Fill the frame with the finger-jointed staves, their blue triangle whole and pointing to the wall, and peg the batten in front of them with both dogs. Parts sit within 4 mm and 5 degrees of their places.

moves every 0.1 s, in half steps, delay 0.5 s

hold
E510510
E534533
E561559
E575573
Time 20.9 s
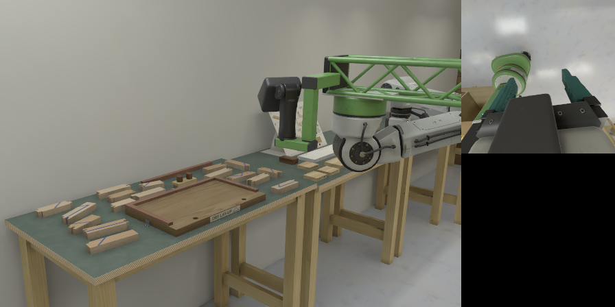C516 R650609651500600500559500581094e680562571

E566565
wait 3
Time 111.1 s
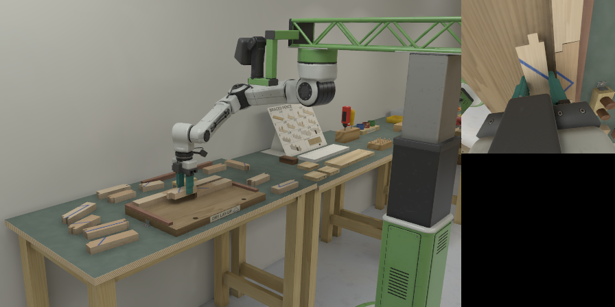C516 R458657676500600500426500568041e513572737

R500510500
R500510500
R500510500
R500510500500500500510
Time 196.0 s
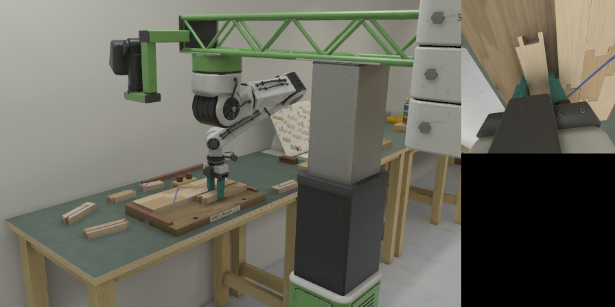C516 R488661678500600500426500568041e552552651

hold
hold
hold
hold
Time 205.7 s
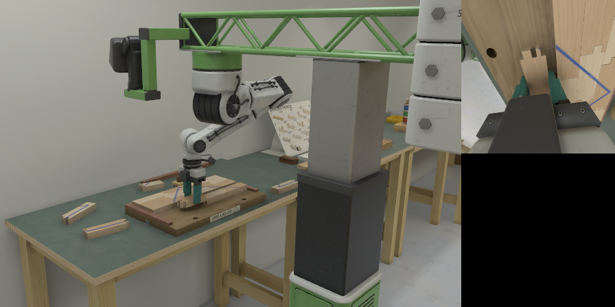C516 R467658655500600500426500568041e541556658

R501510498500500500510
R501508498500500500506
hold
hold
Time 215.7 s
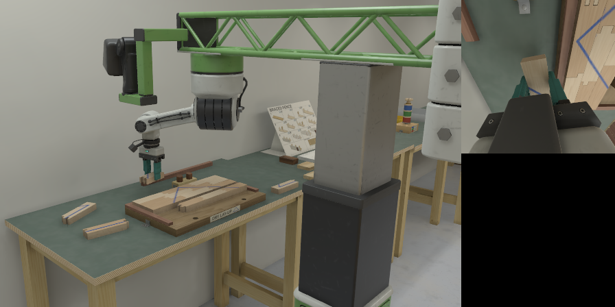C516 R425649692500600501591500458041e499568653

R519500451498424499500e527486497
R518498453500422500500e528488495
R518498453500422500500e525484496
R519500451500424500500e524486495
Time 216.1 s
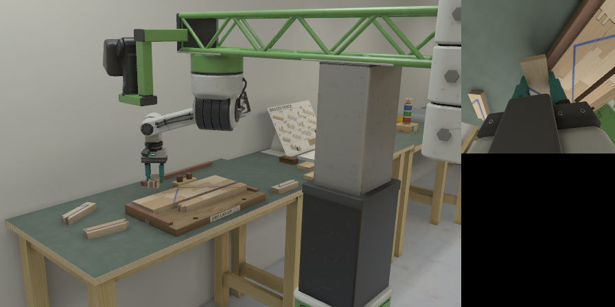C516 R429648681500600501599500514041e507566653

R521500452498424499500e521486496
R518496453500424500500e518482497
R519500451500424500500e515482497
R520498449500422500500e515478497
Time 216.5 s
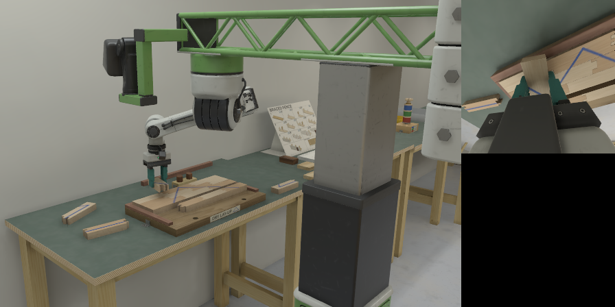C516 R433648670500600501575500566041e513563652

R520498449498422499500e514482496
R519500446498424499500e511482497
R523500444500424500500e514480496
R526504439500424500500e514482496
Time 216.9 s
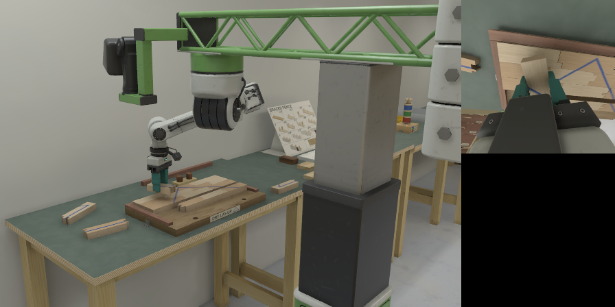C516 R437649660499600501528500596041e517559651

R524504438500426500500e513482498
R523512440500434500500e505490499
R519520446498448499500
R512520468500470500500
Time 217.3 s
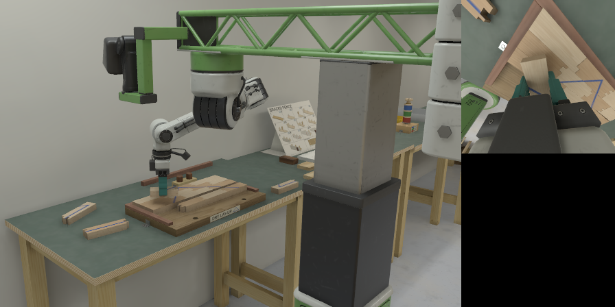C516 R442649648500600500471500596041e520555650

R505520487500488500500
R502514497
R500506500
hold
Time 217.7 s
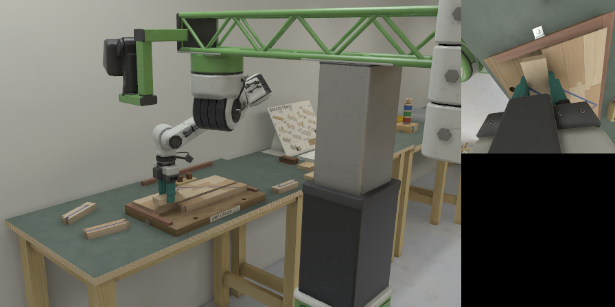C516 R447651636500600500430500571041e522553650

hold
hold
hold
hold
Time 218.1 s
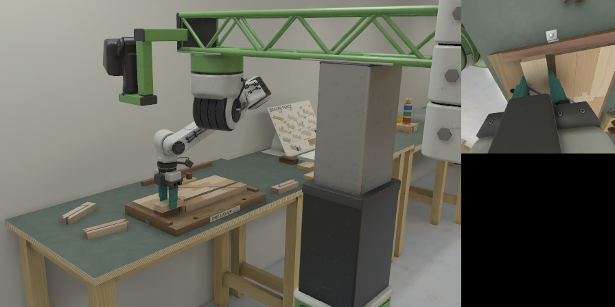C516 R447654634500600500426500568041e522556650

hold
R502500501
R507500504
R508502507
R508502507
R504504505
R503504502
R502508501
R500510500
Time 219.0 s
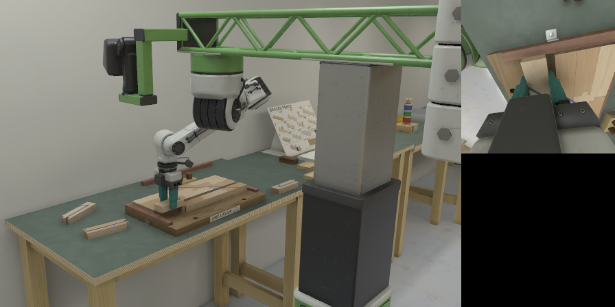C516 R448655635500600500426500568041e523556649

R502508501
R503506502
R503504502
R502504501
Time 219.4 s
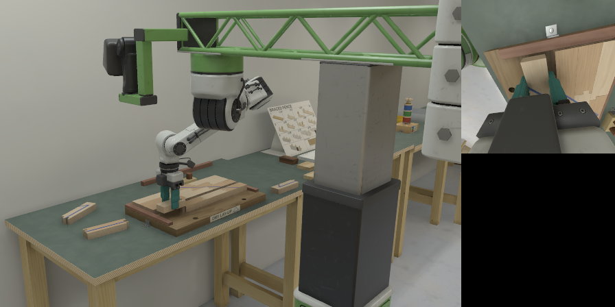C516 R449656636500600500426500568041e523556649

R502506501
R500508500
R500510500
R500512500
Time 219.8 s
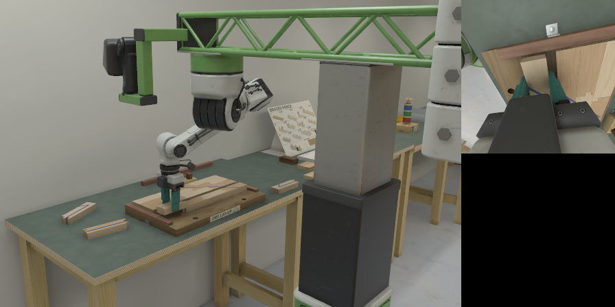C516 R449658636500600500426500568041e523558649

R502512501
R502510501
R502508501500500500510
R502504501500500500506
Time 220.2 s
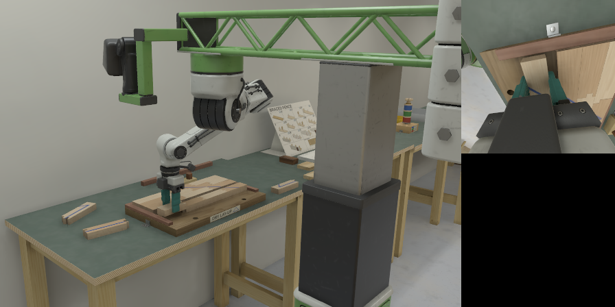C516 R449659636500600500426500568041e523559649

hold
R502500501
hold
hold
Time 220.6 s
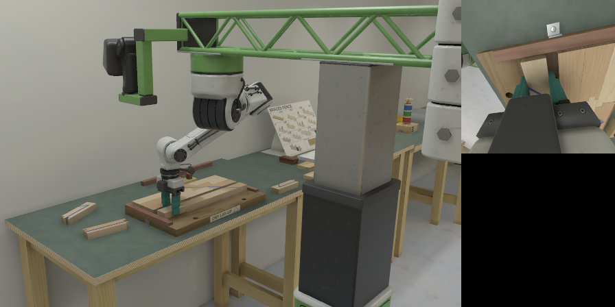C516 R449661636500600500426500568041e523561649

hold
hold
hold
hold
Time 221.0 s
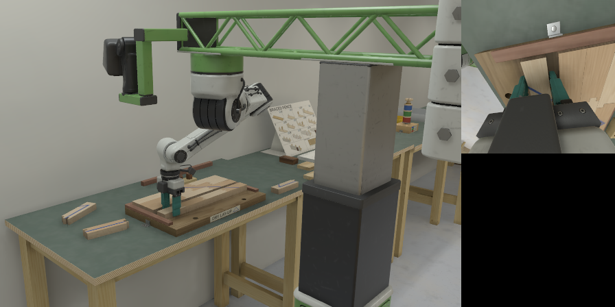C516 R449662636500600500426500568049e523561649

R500482500
R501464498
R511460497
R526468494
R552482491
R571494488
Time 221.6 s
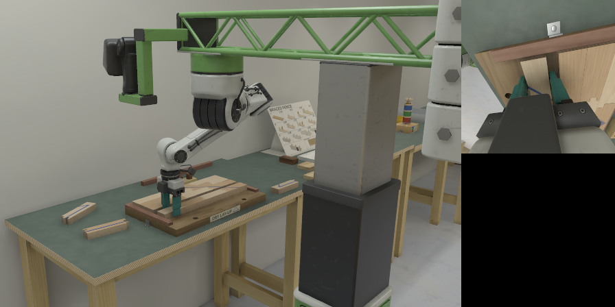C516 R449661636500600500426500568047e523560649

R570506487
R553516492
R528532495
R507540500
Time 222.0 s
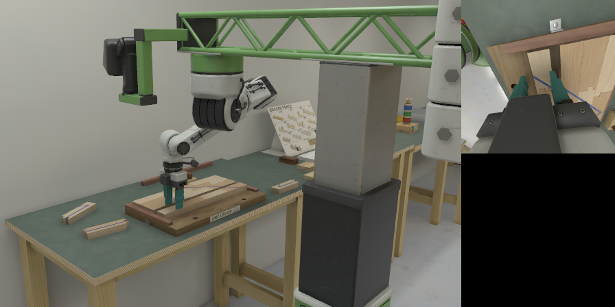C516 R455654635500600500426500568047e530554647

R494530506
R489514512
R484504512
R482500515e480496511
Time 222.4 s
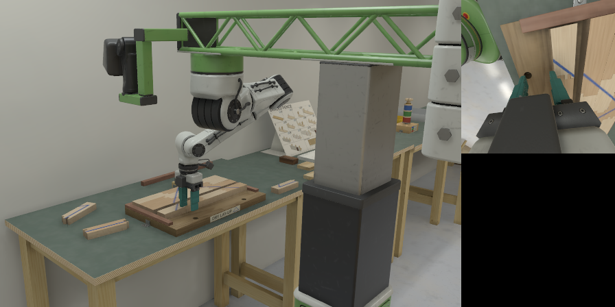C516 R467658633500600500426500568047e540555641

R484500516e480492511
R486498513
R492498507
R499500502
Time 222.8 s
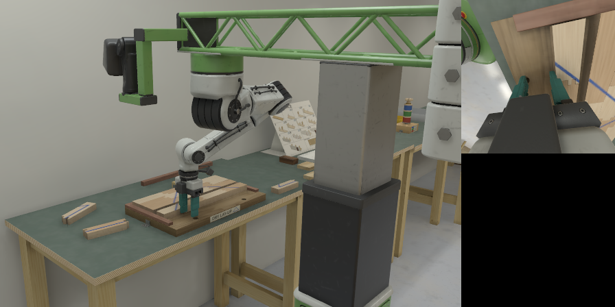C516 R465662635500600500426500568047e538559643

R515500495
R533500487
R550500501e551496472
R560500528e564502461
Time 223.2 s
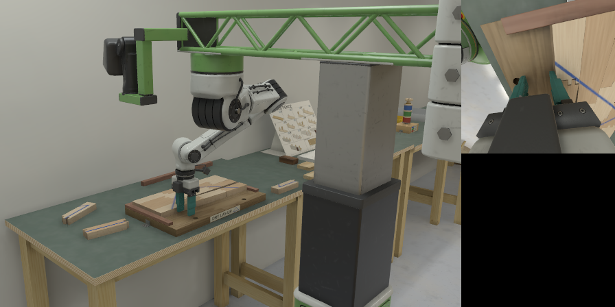C516 R462662637500600499426501568046e534558644

R566498550e560490461
R571498569e551484463
R574500580e546488464
R576500581e539486469
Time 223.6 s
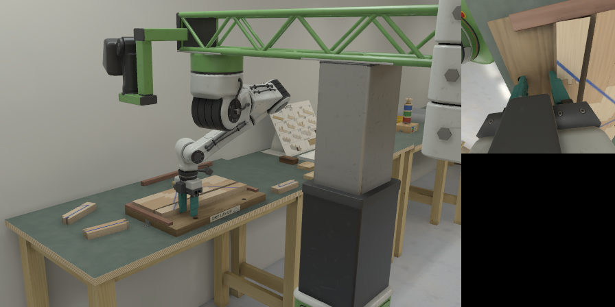C516 R468662636500600500426500567047e540557641

R574500580e523474481
R573498581
R573498581
R572500579
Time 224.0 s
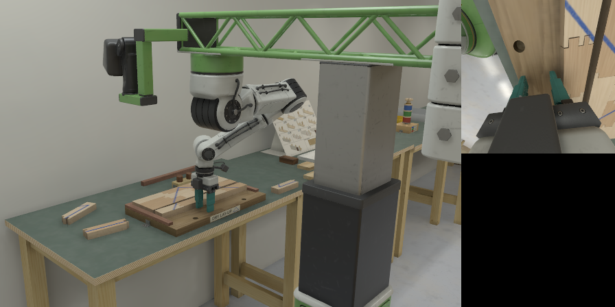C516 R483662650500600499426500568047e552555633

R563500571
R550498561
R527498546
R507500532
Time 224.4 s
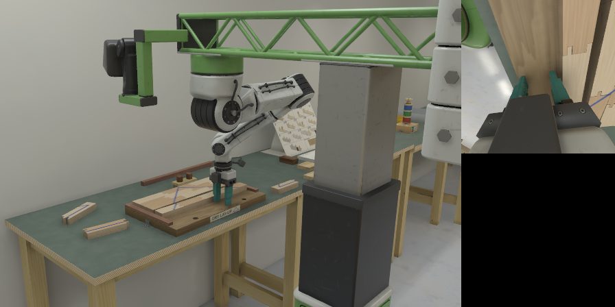C516 R499662667500600499426500568047e555551630

R493500524
R488500521e481502517
R485500519e482498515
R488500516
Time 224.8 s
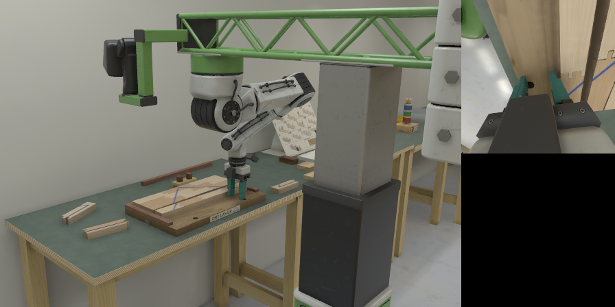C516 R509662680500600499426500568047e555551630

R492500509
hold
hold
R504500498
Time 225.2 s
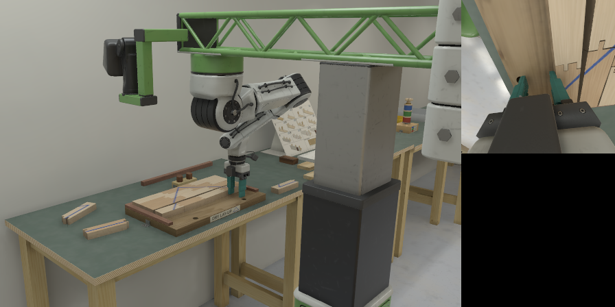C516 R507662685500600499426500568046e552551633

R508496493
R509478492
R504458493
R485446494
R462446490500500500509
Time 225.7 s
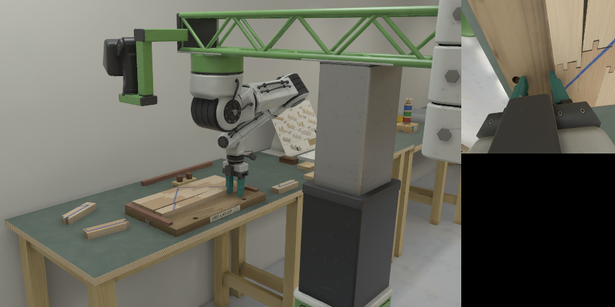C516 R507662686500600499426501568046e551551634

R428460481500496500500e474470517
R397476478500494500500e456482532
R380490477500492500500e444498541
R376498475499492502500e438508543
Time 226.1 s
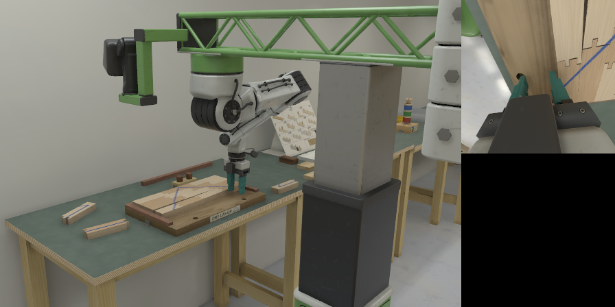C516 R508656684500600500426500568047e553546632

R376500475499490502500e431512543
R378500476500490500500e425512542
R378500476500490500500e419516541
R376498475500488500500e414520538
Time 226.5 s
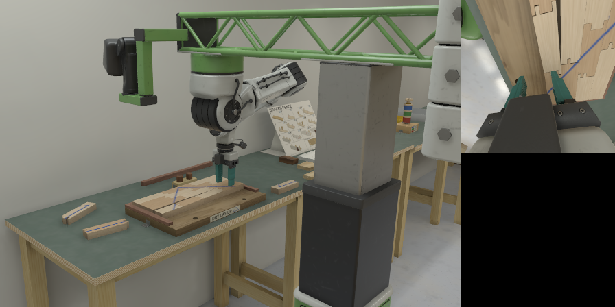C516 R490649681500600500424500565056e545542637

R378498476500488500500e407516534
R378500476500488500500e405516528
R378500476500488500500e404518523
R376500475500488500500e398520517
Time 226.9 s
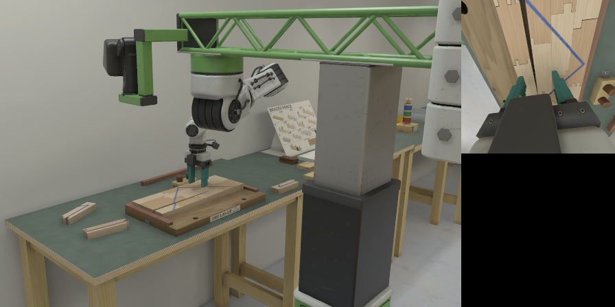C516 R464649675500600500420500560056e528545647

R378500476500488500500e395520511
R376498475499488502500e394516504
R378498476500488500500
R378498476502490501500
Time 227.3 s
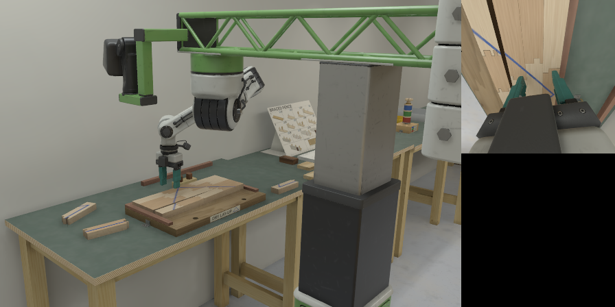C516 R437649670500600500415500552056e508549653

R378500476502490501500
R380500477500490500500e386520474
R378500476500490500500e385516464
R383502479502492501500
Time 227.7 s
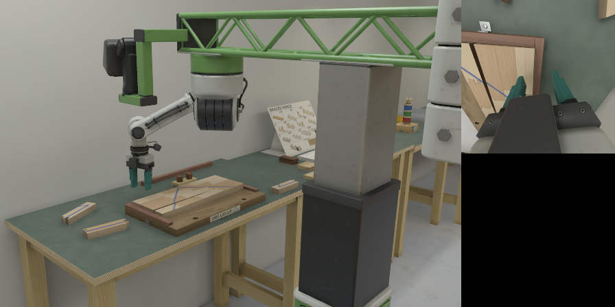C516 R411649665500600499411501545056e484553654

R401508480501494503500
R424514484
R454516492502498501500
R479518497
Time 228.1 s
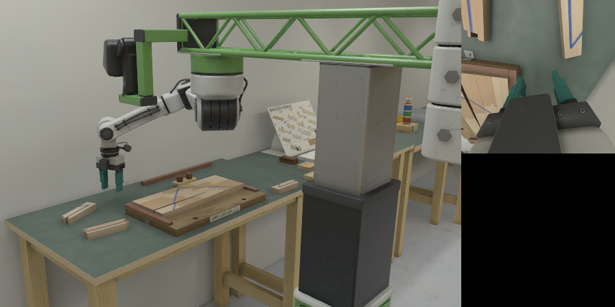C516 R384649660501600499407501538056e460558649

R496512500
R499504502
hold
hold
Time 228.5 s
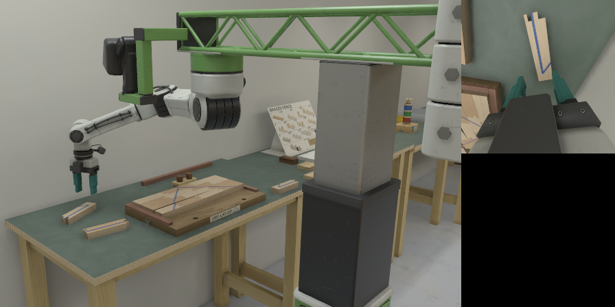C516 R365651656500600499406500534056e444564640

hold
R503522499
R503544499e491524492
R501558498e489532487
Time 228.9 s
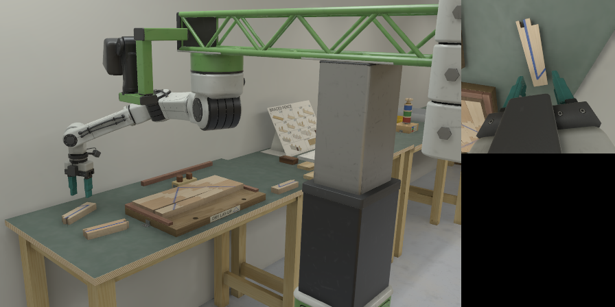C516 R363653656500600500406500534056e443565639

R500554500e487534486
R503548499e491532488
R503536499e492524491
R500518500
hold
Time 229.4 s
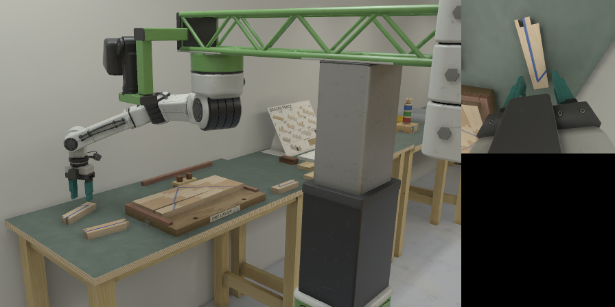C516 R364659656500600500406500534056e441570638

hold
R501500498500500500460
R500500500500500500460
R500498500500500500460
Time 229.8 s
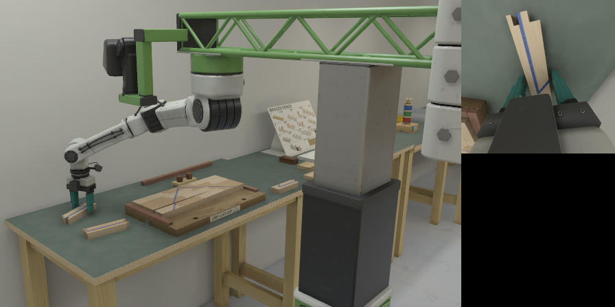C516 R364669656500600500406500534056e440575635

R500498500
R500498500500500500460
R500500500500500500460
R501500498500500500490
R501500498500500500490
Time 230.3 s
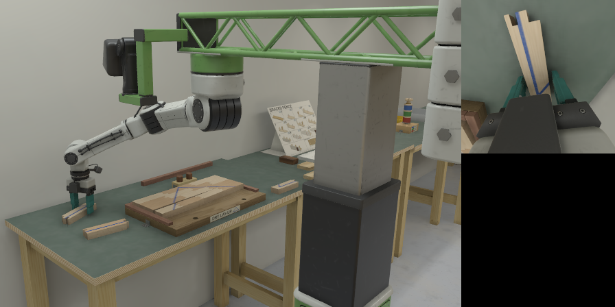C516 R364669656500600500406500534052e440575635

R500500500500500500490
hold
hold
hold
hold
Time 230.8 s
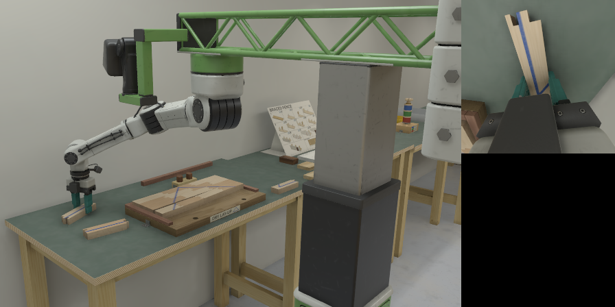C516 R364669656500600500406500534041e440575635

hold
R500478500
R503454499
R506428501
R515418502e530440529
R542426511e551440539
R577448519498502499500e577450547
R603472525498506499500e599460548
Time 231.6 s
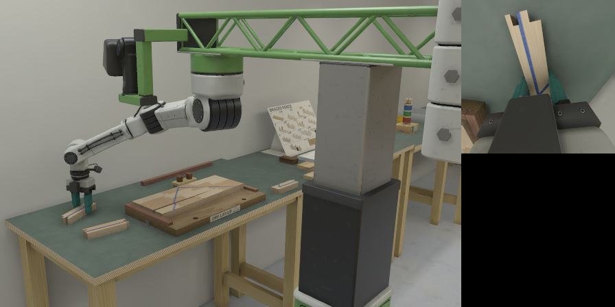C516 R364666656500600500406500534041e441572637

R617486526498508499500e611470543
R623496527500508500500e615478536
R625502528500510500500e613480528
R622498529498510499500
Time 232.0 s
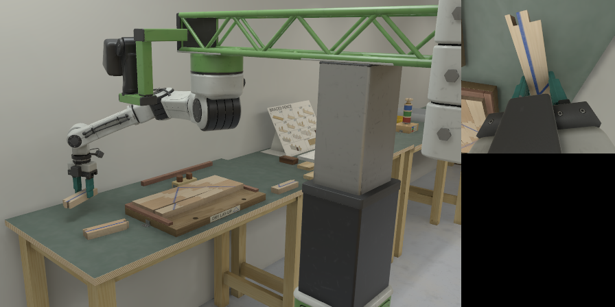C516 R370651657500600500406500534041e452561645

R621498526498510499500e610480510
R623500527500510500500e606480504
R623500527500512500500e606480496
R622498529500512500500e603480490
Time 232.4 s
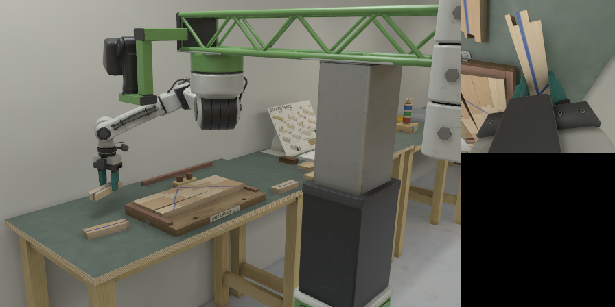C516 R395649663500600500408500539041e477555653

R620500528498512499500e600482484
R620498528498510499500e595482479
R623498527500510500500e594482473
R623498527500512500500e589486470
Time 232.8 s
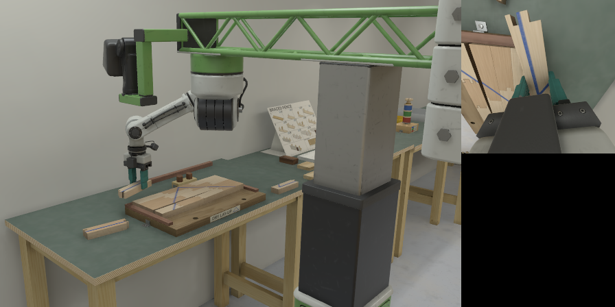C516 R421649669500600500411500546041e500550654

R622500529500512500500e584488466
R620500528500510500500e577484463
R621500526500510500500
R622498529500510500500
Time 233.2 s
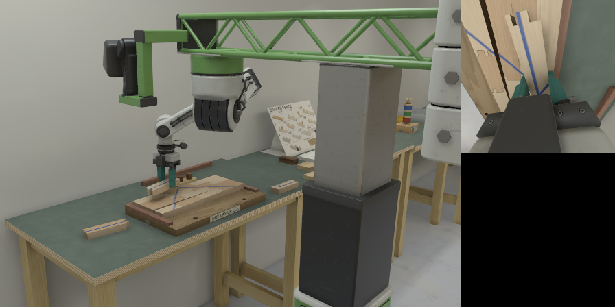C516 R448648675500600500416500554041e521547650

R622498529500510500500
R620500528501510498500e551492463
R614504526501508498500e541496468
R595512523500506500500e533506475
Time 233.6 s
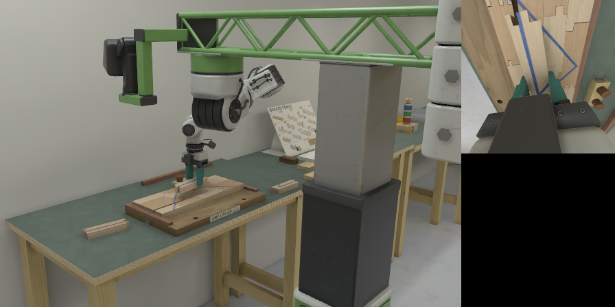C516 R474649681499600500420500560041e538544642

R572520516
R539522509
R515520502
R502512501
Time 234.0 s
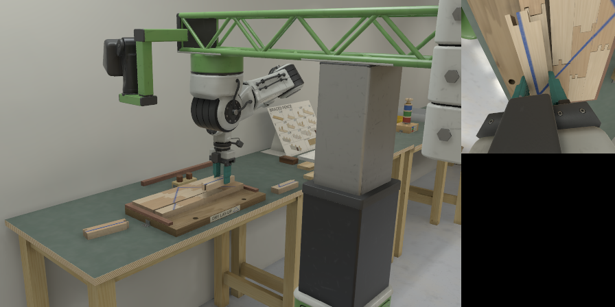C516 R500649687500600500425500566041e550543633

R500504500
hold
hold
hold
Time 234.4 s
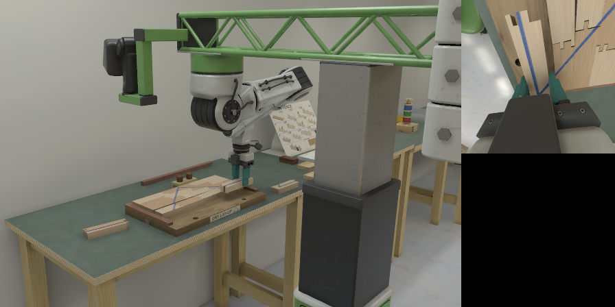C516 R513653690499600500426500567041e554547631

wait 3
R502500501
R502504504
R502508504
R502510504
R503510502
R502510501
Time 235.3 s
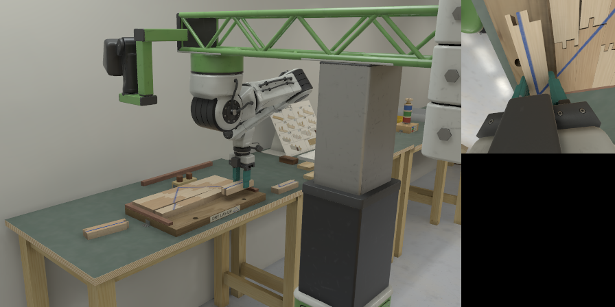C516 R513654690500600500426500567041e554547631

R502510501
R500510500
R500510500
R500510500
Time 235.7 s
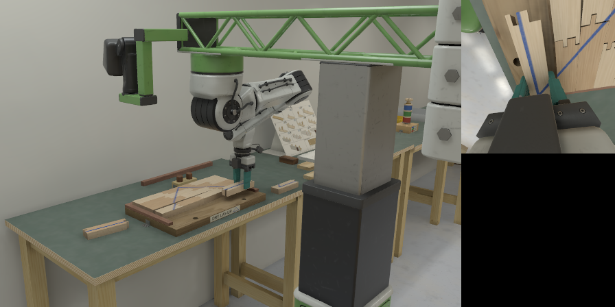C516 R514656691500600500426500567041e553549632

R502510501
R502510501
R502508501
R502508501500502500510
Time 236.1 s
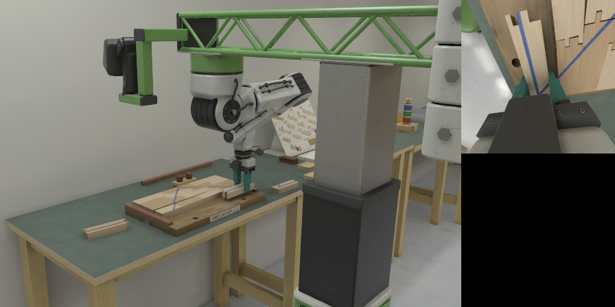C516 R514659691499600500426500567041e553551632

R500504500500502500506
hold
hold
hold
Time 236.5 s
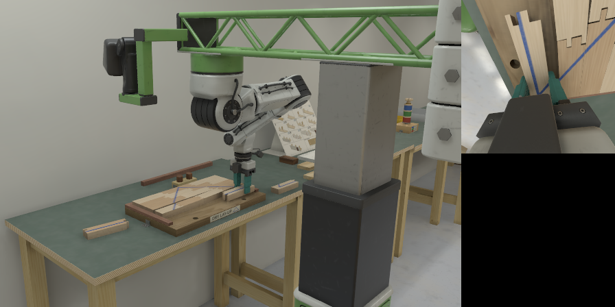C516 R514661691499600500426500567041e553553632

hold
hold
hold
hold
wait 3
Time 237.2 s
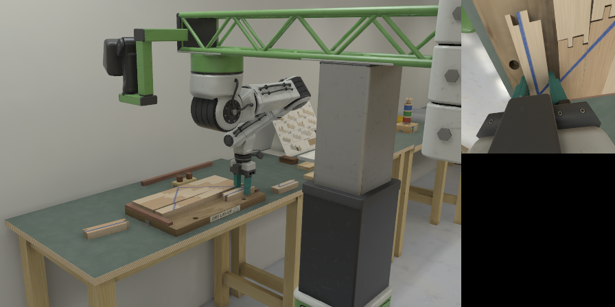C516 R514662691500600500427500568041e553553632

R500478500
R498456499
R485442489
R465446477500500500509
R434460458e492460502
R411478442500502500500e482468511
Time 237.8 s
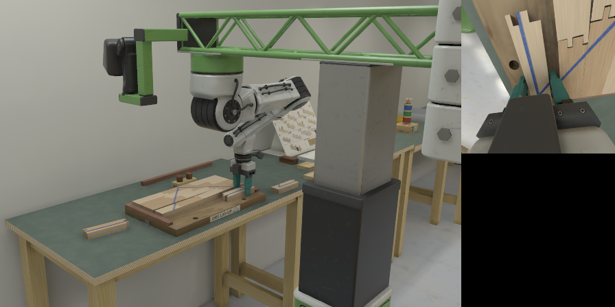C516 R514662691499600500427500568047e553553632

R397490434500504500500e472486521
R394496432500504500500e470500524
R392500431497504501500e465508528
R395500430497506501500e459512532
